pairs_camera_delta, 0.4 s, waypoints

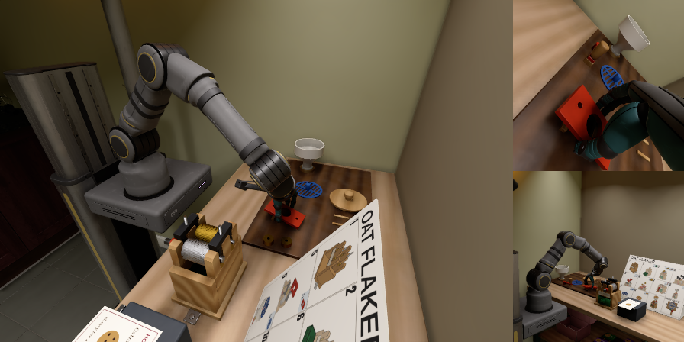R 73 107 633, 3 85 52, 50 -46 73, 49, tips 13 9 105, 18 71 105, 4 71 105. Base. Camera 453, -2 -86 -51

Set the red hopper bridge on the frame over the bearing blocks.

position x=+0 y=-14 z=-8 rotation rx=+0.0 ry=+0.0 rz=-0.1 grip=-17 thumb thumb_x=+1 thumb_y=+18 thumb_z=-2 index index_x=+0 index_y=-12 index_z=-1 middle middle_x=+0 middle_y=-9 middle_z=-1 | base forward=+0 left=+0 turn_left=+0.0
